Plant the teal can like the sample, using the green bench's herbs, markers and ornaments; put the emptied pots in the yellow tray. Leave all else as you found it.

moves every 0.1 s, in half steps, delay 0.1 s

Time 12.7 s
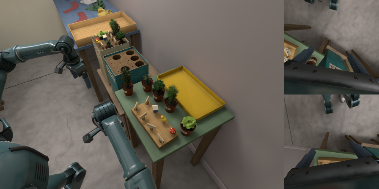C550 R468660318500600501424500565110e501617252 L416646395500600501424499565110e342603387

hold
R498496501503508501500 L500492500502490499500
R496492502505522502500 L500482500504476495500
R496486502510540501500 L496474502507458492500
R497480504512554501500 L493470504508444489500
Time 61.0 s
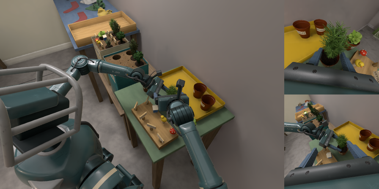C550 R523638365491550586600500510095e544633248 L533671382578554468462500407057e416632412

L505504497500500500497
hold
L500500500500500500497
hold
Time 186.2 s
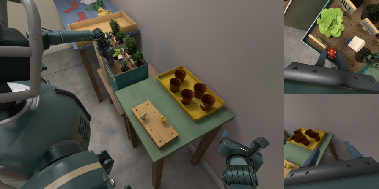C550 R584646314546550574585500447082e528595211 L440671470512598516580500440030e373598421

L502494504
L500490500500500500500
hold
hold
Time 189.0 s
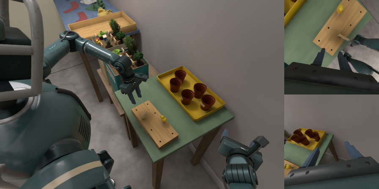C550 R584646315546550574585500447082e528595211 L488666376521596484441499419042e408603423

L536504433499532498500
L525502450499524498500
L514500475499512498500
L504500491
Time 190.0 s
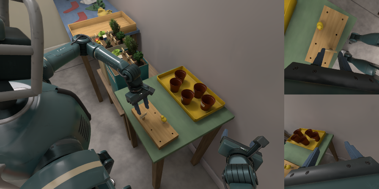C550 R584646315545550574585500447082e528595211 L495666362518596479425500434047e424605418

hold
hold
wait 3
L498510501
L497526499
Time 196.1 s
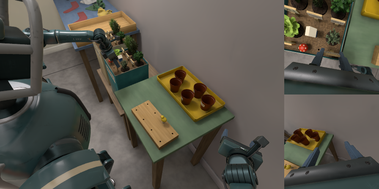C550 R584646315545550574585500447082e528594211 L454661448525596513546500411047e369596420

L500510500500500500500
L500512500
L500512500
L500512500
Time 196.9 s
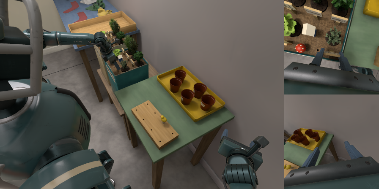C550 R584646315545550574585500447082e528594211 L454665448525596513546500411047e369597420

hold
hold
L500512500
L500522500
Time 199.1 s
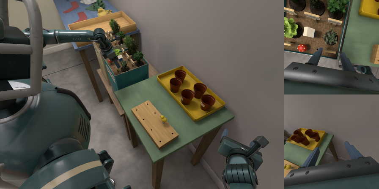C550 R584646315546550574585500447082e528594211 L455657446526596512543500410059e368596420

L558492426501536502500e537494514
L564512416499540503500
L565514417500540504500
L565516415500542504500
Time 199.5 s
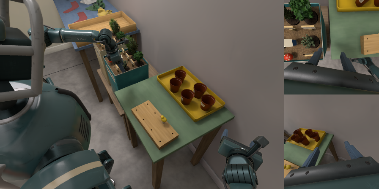C550 R584646315546550574585500447082e528595211 L467655430526596506517501401059e376595422

L564516416501542502500
L563516414501542502500
L562516417501540502500
L562516417499540503500
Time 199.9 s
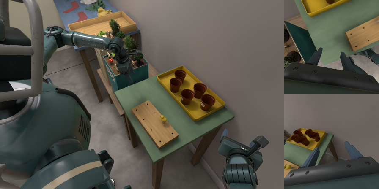C550 R584646315546550574585500447082e528595211 L481659410524597499485503401059e391598424

L560516418499540503500
L562514417501542502500e585506488
L562514417501542502500e586504483
L564514416501542502500e591506476
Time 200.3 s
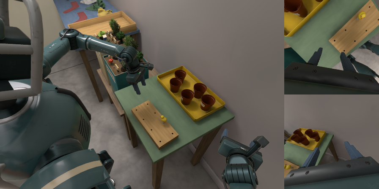C550 R584646315546550574585500447082e528594211 L494662392521598492454502411059e410600423

L562516417501540502500
L560514418499540503500
L558514419499540503500
L559514420501540502500
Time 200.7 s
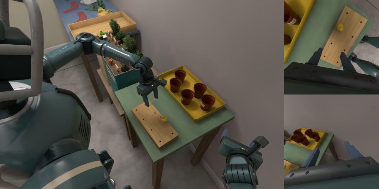C550 R584646315546550574585500447082e528595211 L508665373515598487429501430059e430602415

L556514422501538502500
L544512438501530502500
L531508456501522502500
L515504478
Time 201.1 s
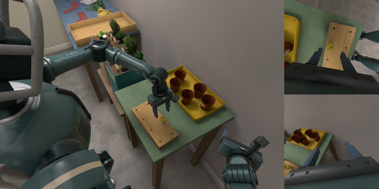C550 R584646315546550574585500447082e528595211 L518668357509598484413500451059e447605403

L506502494
L501500502499500498500
hold
hold
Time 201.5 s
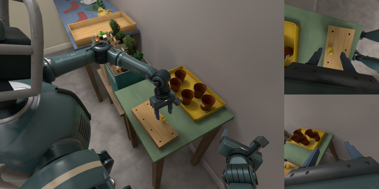C550 R584646315545550574585500447082e528595211 L520668356509598484411500454059e449605401

L501516502500506500480
L503534505501510502500
L502542504501508502500
L500540500
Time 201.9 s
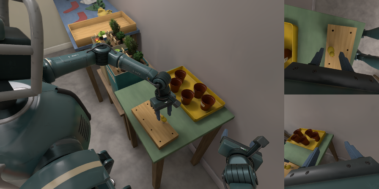C550 R584646315545550574585500447082e528595211 L520673356507598484409500458046e450607400

L500538500
L498536501
L501522502
L500506500
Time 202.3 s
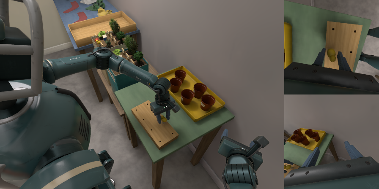C550 R584646315545550574585500447082e528595211 L520681356507598484409500458039e450611398

hold
hold
L500500500500500500482
hold
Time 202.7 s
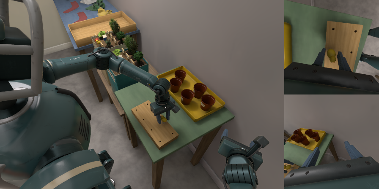C550 R584646315545550574585500447082e528595211 L520681356507598484409500458039e450612398

hold
hold
hold
hold
L500474500500500500494
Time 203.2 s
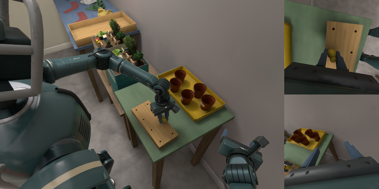C550 R584646315545550574585500447082e528595211 L520681356507598484409500458026e450612398

L500444500
L501420502
L497408506500498500500
L476420531500490500500
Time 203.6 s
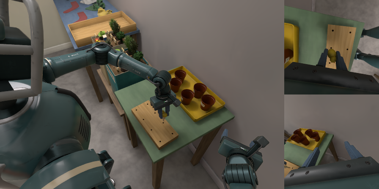C550 R584646315545550574585500447082e528595211 L520668357508598484409500458025e450606400

L455446560500482500500
L443470579500476500500
L437484582498474501500
L436488584500474500500
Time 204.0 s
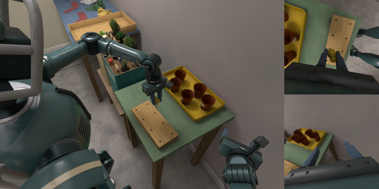C550 R584646315545550574585500447082e528595211 L510657370510598485416501445025e439599410

L435488585501474502500
L434488588501474502500
L435490585500474500500e415484528
L434490588500472500500
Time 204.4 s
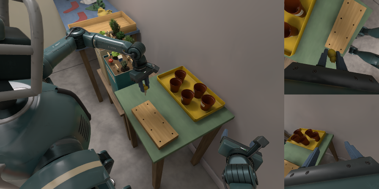C550 R584646315545550574585500447082e528595211 L496654390513598488429501429025e420598420

L435488585501472502500
L435488585501472502500
L435488585500474500500
L434488588500474500500
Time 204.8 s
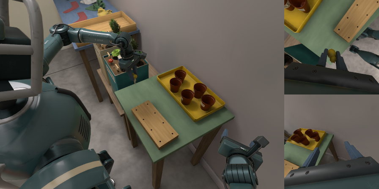C550 R584646315545550574585500447082e528595211 L482652409515598491446501416025e400595424

L434488588500474500500
L435488585501474502500
L435488585501472502500
L435488585500472500500
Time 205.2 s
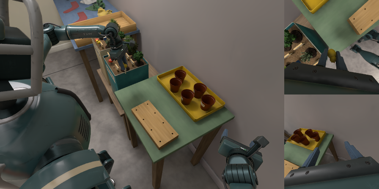C550 R584646315545550574585500447082e528595211 L467649429517598494464500407025e384594424

L433490586500474500500
L433490586500474500500e464492492
L435492583501474502500e471490493
L447506570501478502500
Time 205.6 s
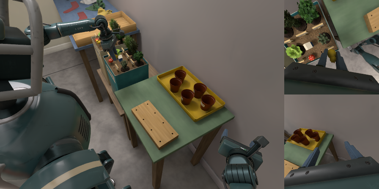C550 R584646315545550574585500447082e528595211 L453647448518598497485500401025e374593422

L459528554500482500500
L476546531
L492552511
L501552502503500501500
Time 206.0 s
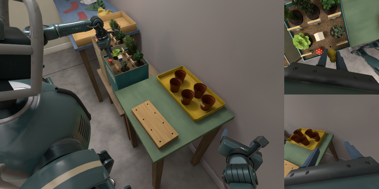C550 R584646315545550574585500447082e528595211 L445654458518598499495499400025e371594421

L500546500
L499528498
hold
hold
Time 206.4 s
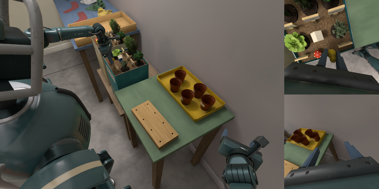C550 R584646315545550574585500447082e528595211 L445662458518598500495500400025e371596421

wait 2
L500502500
L501504502498498501500
L501508502
L500510500
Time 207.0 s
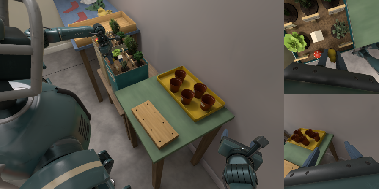C550 R584646315545550574585500447082e528595211 L446662458517598499496500400025e372596421

L500512500
L500510500
L500510500
L500516500
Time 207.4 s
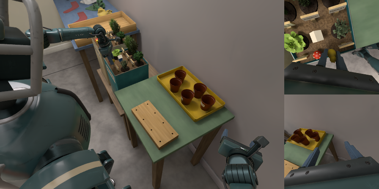C550 R584646315545550574585500447082e528594211 L445664458517598499496500400025e372597421

L500518500
L499520498
L499522498
L499522498
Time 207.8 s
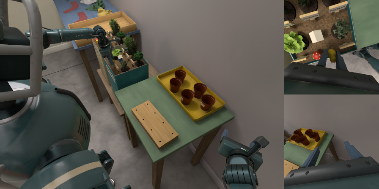C550 R584646314546550574585500447082e528594211 L445666459518598500496500400025e372597421

hold
hold
hold
L499520498
L499526498
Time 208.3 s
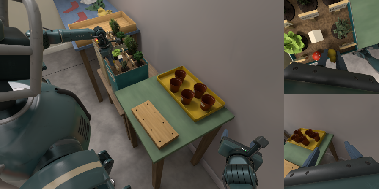C550 R584646314545550574585500447082e528595211 L445667459518598500496500400025e372598421

L499530498
L499530498
L499530498
L499530498
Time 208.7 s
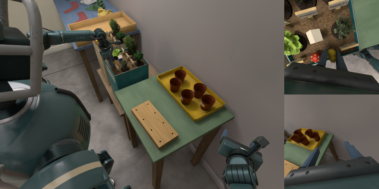C550 R584646314545550574585500447082e528595211 L446670459518598499496500400025e373598421

L499526498
hold
hold
L499514498496500502512
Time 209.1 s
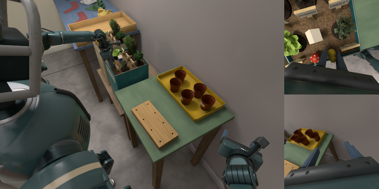C550 R584646314546550574585500447082e528594211 L446671459519598500496501400025e373599421

L499504498
L502496499
hold
L500496500
